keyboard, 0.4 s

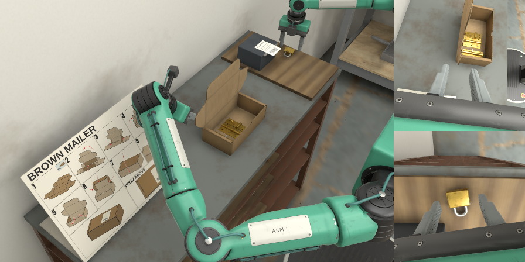R 384 1022 1414, 1 100 1, 90 -1 -44, 64. L -28 873 876, 41 75 52, 80 -1 -61, 35. Base. Camera 1891, 0 74 68, 100 0 0

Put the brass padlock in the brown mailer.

R> a2 f7 w1 x3
